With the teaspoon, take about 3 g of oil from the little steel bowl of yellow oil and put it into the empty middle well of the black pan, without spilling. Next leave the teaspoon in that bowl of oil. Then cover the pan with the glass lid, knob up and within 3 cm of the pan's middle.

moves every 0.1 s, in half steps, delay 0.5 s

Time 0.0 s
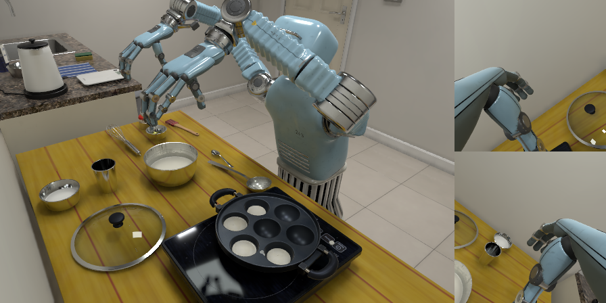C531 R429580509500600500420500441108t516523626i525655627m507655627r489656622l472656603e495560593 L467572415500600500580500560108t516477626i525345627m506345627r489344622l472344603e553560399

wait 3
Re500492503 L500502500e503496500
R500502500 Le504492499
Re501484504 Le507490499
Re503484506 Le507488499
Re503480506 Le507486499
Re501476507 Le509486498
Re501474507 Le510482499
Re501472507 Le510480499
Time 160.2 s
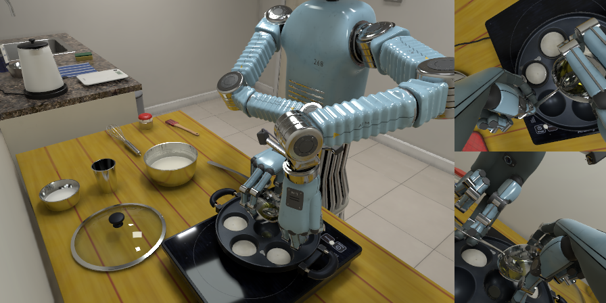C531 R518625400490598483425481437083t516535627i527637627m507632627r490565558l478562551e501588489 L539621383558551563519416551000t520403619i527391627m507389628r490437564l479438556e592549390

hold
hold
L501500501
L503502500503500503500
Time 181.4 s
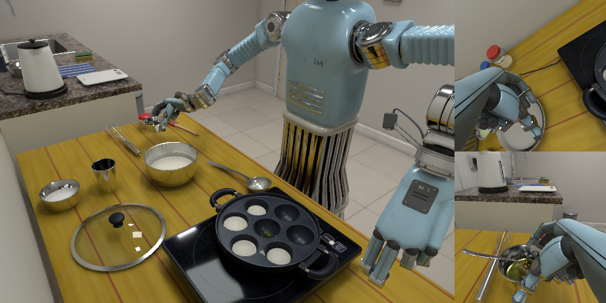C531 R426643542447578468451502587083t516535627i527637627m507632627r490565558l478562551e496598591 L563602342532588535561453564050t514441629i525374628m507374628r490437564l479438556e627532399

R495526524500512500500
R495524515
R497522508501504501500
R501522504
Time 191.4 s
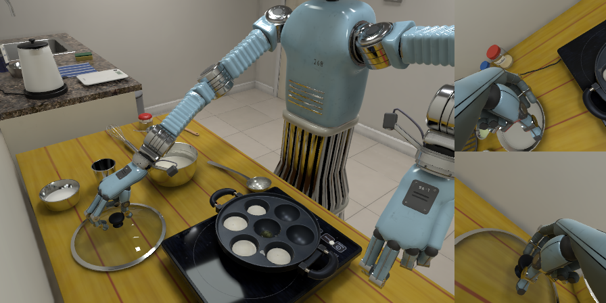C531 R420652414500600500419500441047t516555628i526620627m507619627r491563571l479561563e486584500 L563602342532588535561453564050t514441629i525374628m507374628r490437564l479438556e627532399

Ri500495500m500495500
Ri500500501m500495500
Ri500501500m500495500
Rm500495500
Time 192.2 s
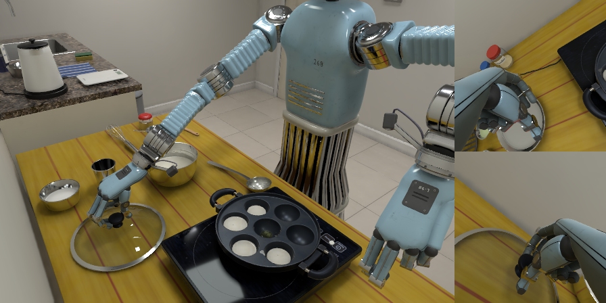C531 R419652414500600500419500441038t516554628i526612628m507608627r491563571l479561563e486584500 L563602342533588535561453564050t514441629i525374628m507374628r490437564l479438556e627532399

R500490500m500494499
R500480500m500494499
R499458501m500493499
R499442501m500493498e469484528
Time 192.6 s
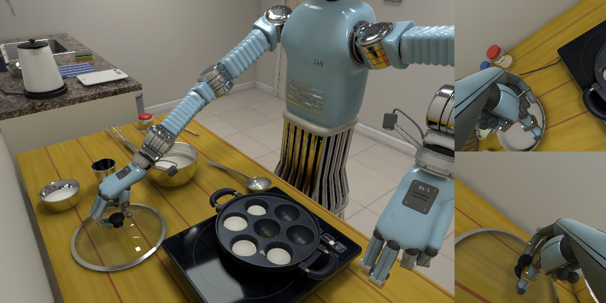C531 R419652414500600500419500441037t516554628i526612627m507604628r491563571l479561563e486584500 L563602342533588535561453564050t514441629i525374628m507374628r490437564l479438556e627532399

R500434500t500503500i500498500m499497498
R501444501t500509500i499494499m499497498r499500497l501500497
R501460501t500513500i499491499m499495498r500499496
R500474500t500504499i500495500m500498500r500500501l501500501
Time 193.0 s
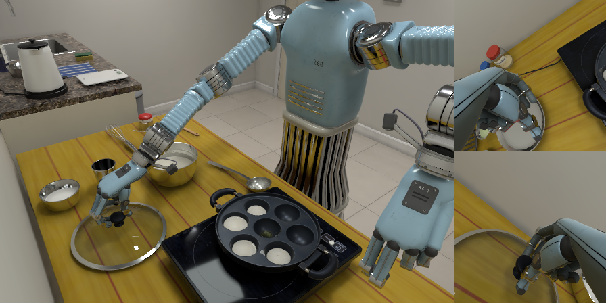C531 R419648414500600500419500441035t516554628i526612627m507599629r491563571l479561563e483584502 L563602342533588535561453564050t514441629i525374628m507374628r490437564l479438556e627532399

R499486501t500503499i501496501r500500503
Rt500507501i501496501
Rt500510498i500495500
Rt500508498i500494500m500501501
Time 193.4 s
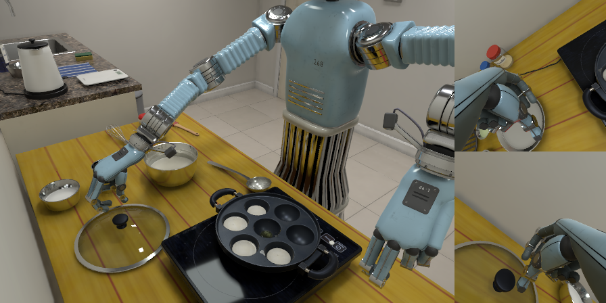C531 R420636414500600500419500441021t516562628i525606627m506593626r491563569l479561560e478580507 L563602342532588535561453564050t514441629i525374628m507374628r490437564l479438556e627532399

Ri500494500
Ri500495500
Rt500500499i500508500m500512500
R501502501t500492502i501520500m500519500
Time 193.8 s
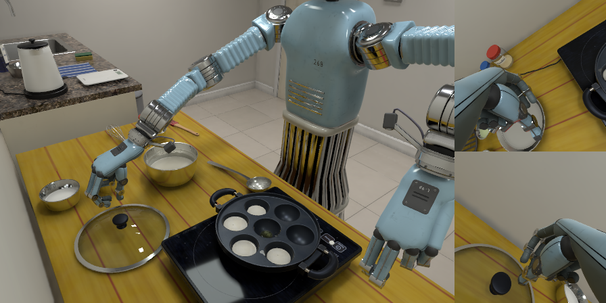C531 R419634414500600500419500441007t516572628i526600627m506593627r491563572l480561563e478579507 L563602342532588535561453564050t514441629i525374628m507374628r490437564l479438556e627532399

R503504500t500474501i501530500m500526501
R503506500t500475501i499525500m500526500
R503508500
R503510500t500492500
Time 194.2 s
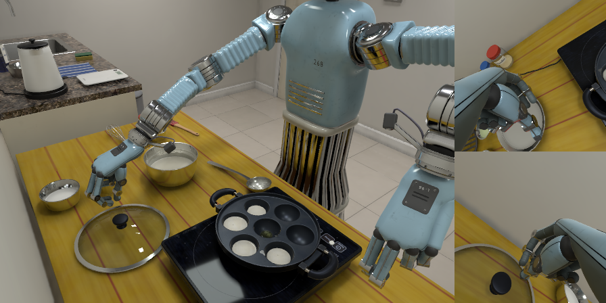C531 R419634414500600500419500441008t516575626i526600628m506600628r491563572l480561563e478579507 L563602342532588535561453564050t514441629i525374628m507374628r490437564l479438556e627532399

R504510499
R504510499t500501499
R504510502
R504512502
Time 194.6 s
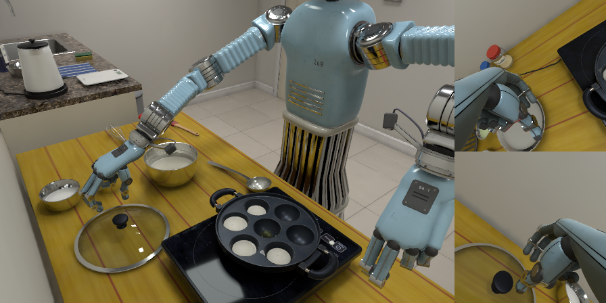C531 R420636414500600500419500441064t516548630i525629628m507629628r491563572l480561563e478580507 L563602342532588535561453564050t514441629i525374628m507374628r490437564l479438556e627532399

R506512500
R506512500
R504510499
R504510499
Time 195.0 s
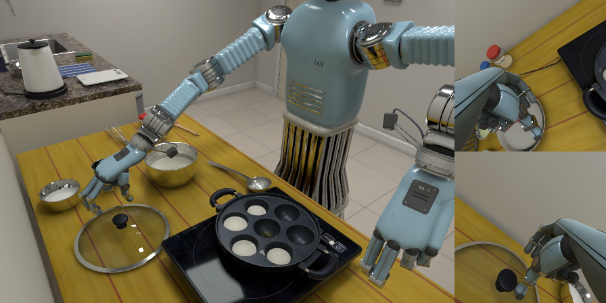C531 R421638414500600500419500441065t516548628i525629628m507630628r491563572l480561563e479581506 L563602342532588535561453564050t514441629i525374628m507374628r490437564l479438556e627532399

R506510500
R504512502
R503510500
R503512500500498500500
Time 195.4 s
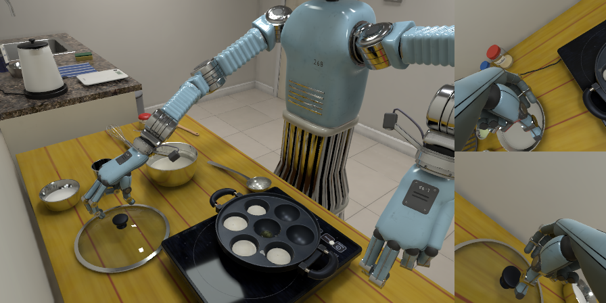C531 R422641413500600500419500441065t516548628i525629628m507630628r491563572l480561563e480582506 L563602342532588534561453564050t514441629i525374628m507374628r490437564l479438556e627532399

R503514500
R503516500
R503518500
R501522501
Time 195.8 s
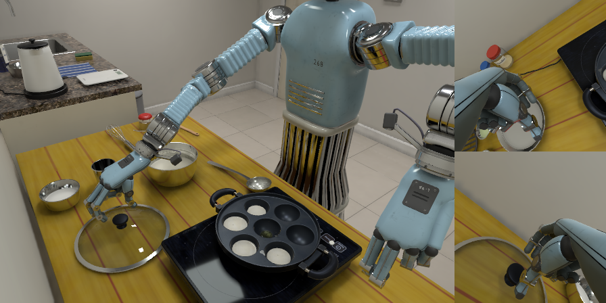C531 R423643413500600500419500441065t516548628i525629628m507630628r491563572l480561563e481584505 L563602342532588534561453564050t514441629i525374628m507374628r490437564l479438556e627532399

R500522503
R500522500
R500520500
R500514500
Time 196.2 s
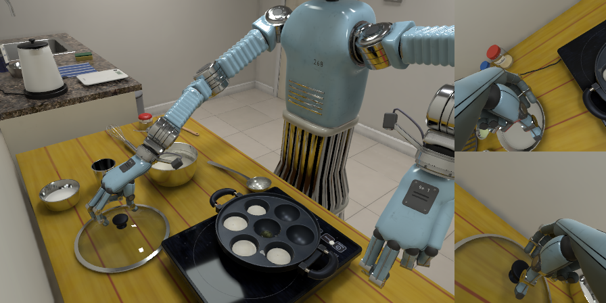C531 R423647413500600500420500440065t516548628i525629628m507630628r491563572l480561563e482585504 L563602342532588534561453564050t514441629i525374628m507374628r490437564l479438556e627532399

R501508501
hold
R499502501
R499500501
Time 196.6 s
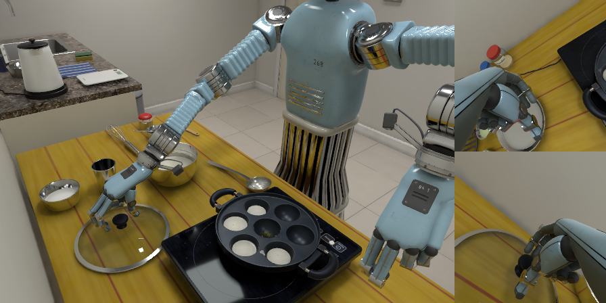C531 R423652413500600500420500440065t516548628i525629628m507630628r491563572l480561563e485586502 L563602342532588534561453564050t514441629i525374628m507374628r490437564l479438556e627532399

hold
hold
hold
hold
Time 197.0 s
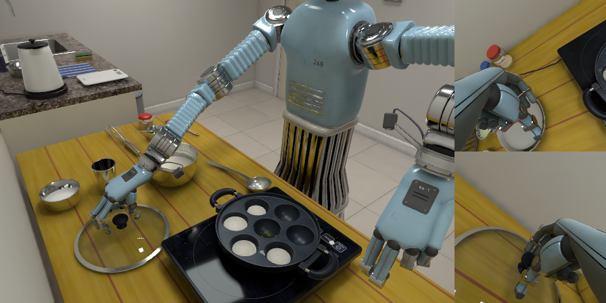C531 R423653413500600500420500440065t516548628i525629628m507630628r491563572l480561563e485586501 L563602342532588534561453564050t514441629i525374628m507374628r490437564l479438556e627532399

Rt500503500i500496500m500495500
hold
Rt500503500i500496500m500495500
Rt500503500i500495500m500495500
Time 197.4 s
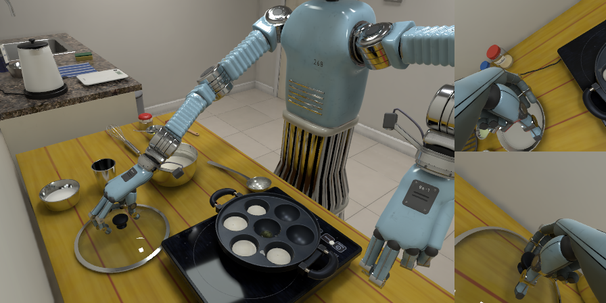C531 R423653413500600500420500440065t516548628i525629628m507630628r491563572l480561563e485586502 L563602342532588535561453564050t514441629i525374628m507374628r490437564l479438556e627532399

Rt500503500m500495500
Rt500503500i500495500m500495500
Rt500503500i500495500m500495500
Rt500503500i500495500m500495500
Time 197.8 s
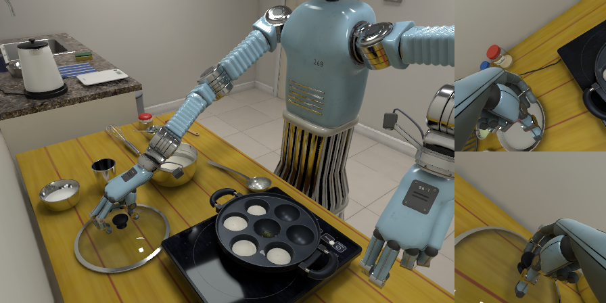C531 R423653413500600500420500440057t516551628i525625628m506625628r491563572l480561563e485586502 L563602342532588535561453564050t514441629i525374628m507374628r490437564l479438556e627532399

Rt500503500i500495500m500495500
Rt500498500i500495500m500495500
Ri500495500m500495500
Ri500495500m500495500
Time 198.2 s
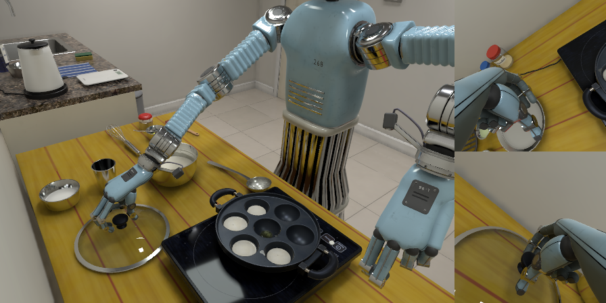C531 R423653413500600500420500440047t516554628i525619628m506618628r491563572l480561563e485586502 L563602342532588535561453564050t514441629i525374628m507374628r490437564l479438556e627532399

Ri500495500m500495500
Rt500499500i500495500m500495500
Ri500495500m500495500
Ri500495500m500495500
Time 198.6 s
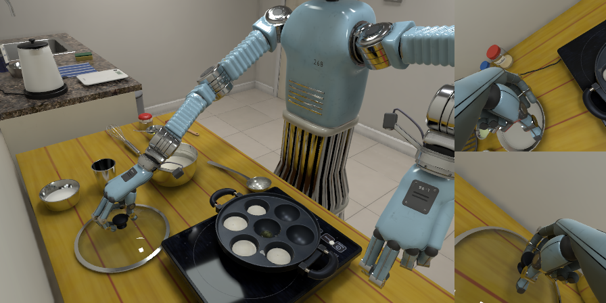C531 R423653413500600500420500440042t516554628i525613628m506613628r491563572l480561563e485586502 L563602342532588535561453564050t514441629i525374628m507374628r490437564l479438556e627532399

Rt500499500i500495500m500500499
Ri500495500
Ri500495500
Rt500502500i500499499m500497500r500500499l500500499
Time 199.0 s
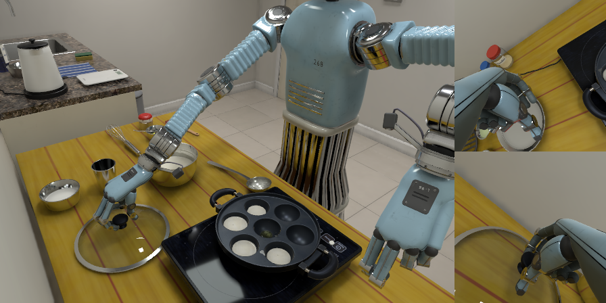C531 R423653413500600500420500440038t516553628i525607628m506607628r491563572l480561563e485586502 L563602342532588535561453564050t514441629i525374628m507374628r490437564l479438556e627532399

Rt500503500i500499499r500500497l500500497
Rr500500496
Rm500498500l501500497
Rt500502500i499498500r499500498
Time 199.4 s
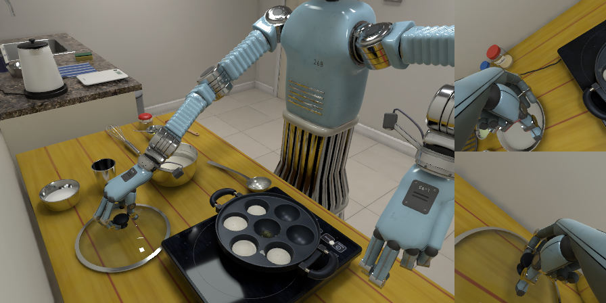C531 R423653413500600500420500440036t516552628i526602628m506607627r491563572l480561563e485586502 L563602342532588535561453564050t514441629i525374628m507374628r490437564l479438556e627532399

hold
hold
Rr500500499l501500499
Ri500498499
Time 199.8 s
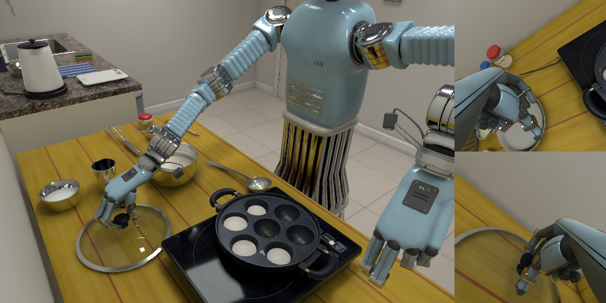C531 R423653413500600500420500440033t516554628i526602627m506603627r491563568l479561560e485586502 L563602342532588535561453564050t514441629i525374628m507374628r490437564l479438556e627532399

hold
hold
hold
hold
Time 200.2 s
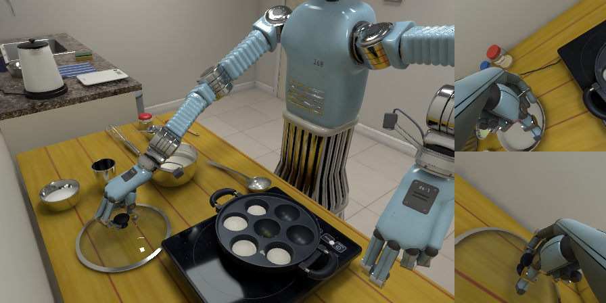C531 R423653413500600500420500440032t516554628i525602628m506603627r490563567l479561559e485586502 L563602342532588535561453564050t514441629i525374628m507374628r490437564l479438556e627532399

hold
hold
hold
hold
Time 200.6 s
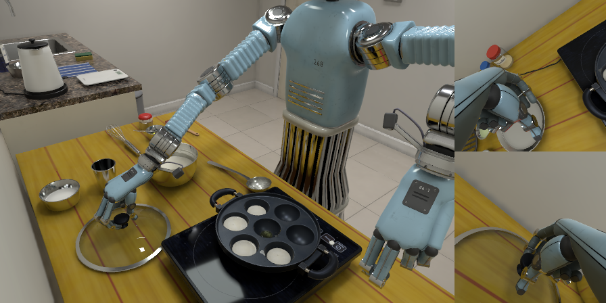C531 R423653413500600500420500440032t516554628i525602627m506603627r491563567l479561558e485586502 L563602342532588535561453564050t514441629i525374628m507374628r490437564l479438556e627532399

hold
hold
Rt500505500
Rt500498501
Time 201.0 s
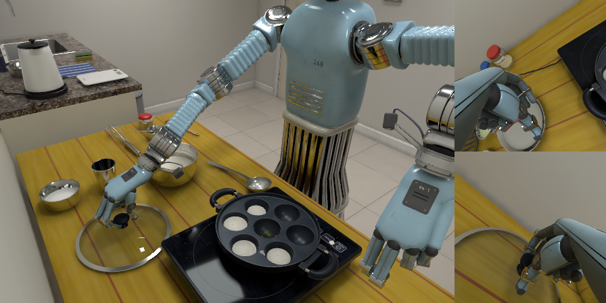C531 R423653413500600500420500440032t516554628i525602627m506603627r491563567l479561558e485586502 L563602342532588535561453564050t514441629i525374628m507374628r490437564l479438556e627532399

hold
hold
Rt500501501
Ri500499500
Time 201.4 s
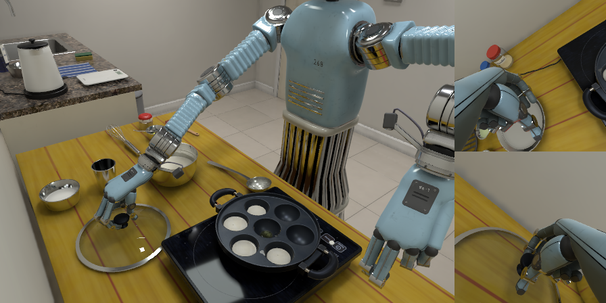C531 R423653413500600500420500440032t516554628i525602627m506603627r491563567l479561558e485586502 L563602342532588535561453564050t514441629i525374628m507374628r490437564l479438556e627532399

Rt500501500
hold
hold
Rt502514500
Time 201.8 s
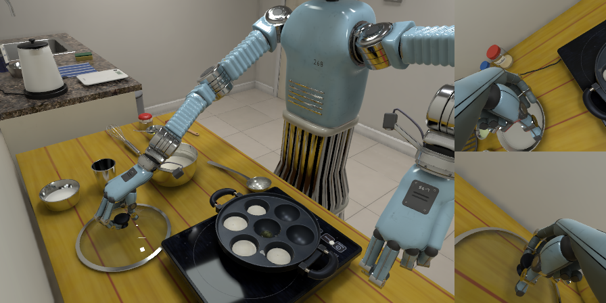C531 R423653413500600500420500440032t516553630i525601627m506602627r491563567l479561558e485586502 L563602342532588535561453564050t514441629i525374628m507374628r490437564l479438556e627532399

hold
Rt501511499i500499500
R500500500t500505499i499497500m500498500
Rt499504499i499496499
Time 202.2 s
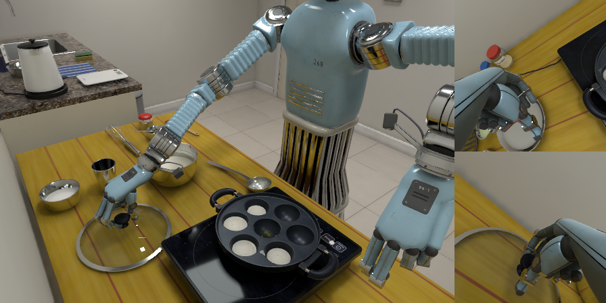C531 R423653413500600500420500440032t516553629i525601627m506602627r491563567l479561558e485586502 L563602342532588535561453564050t514441629i525374628m507374628r490437564l479438556e627532399

Rt499504499
Rm500498499
hold
hold
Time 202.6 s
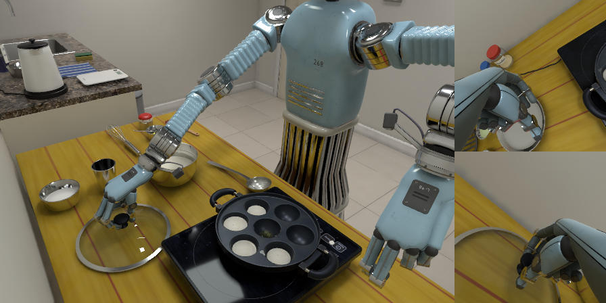C531 R423653413500600500420500440025t517562630i526603628m506604627r491563567l479561558e485586502 L563602342532588534561453564050t514441629i525374628m507374628r490437564l479438556e627532399

R501494501
R501488501
R499476501
R500464500
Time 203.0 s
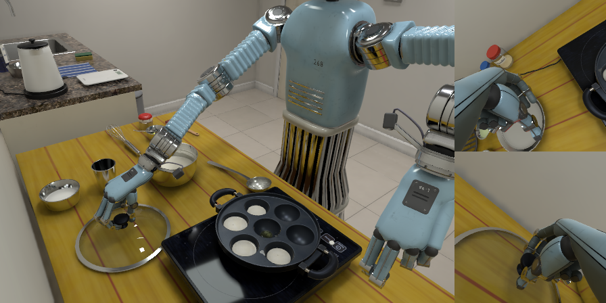C531 R423653413499600500420499440024t517562629i525602627m506603627r491563567l479561558e485586501 L563602342532588535561453564050t514441629i525374628m507374628r490437564l479438556e627532399

R500460500
R500462500
R500468500
R500478500
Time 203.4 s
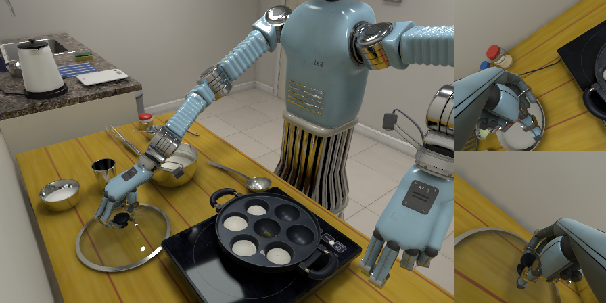C531 R423651413500600500420500440023t516563629i525602627m506603627r491563567l479561558e484586503 L563602342533588535561453564050t514441629i525374628m507374628r490437564l479438556e627532399

hold
hold
hold
Rt501505499
